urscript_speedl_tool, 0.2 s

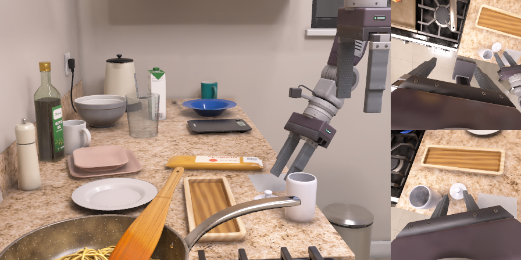R 203 376 1040, -51 82 -26, -45 0 89, 42. L 267 147 776, 0 100 0, -7 0 100, 110. Camera 447, 0 25 97, 100 0 0

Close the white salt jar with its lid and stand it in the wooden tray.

speedl(in_tool([0.058, 0.023, 0.112, -0.04, 0.00, 0.05]), a=5) # right
rq_move(169) # right
speedl(in_tool([0.000, 0.000, 0.000, 0.00, 0.00, 0.00]), a=5) # left
rq_move(0) # left
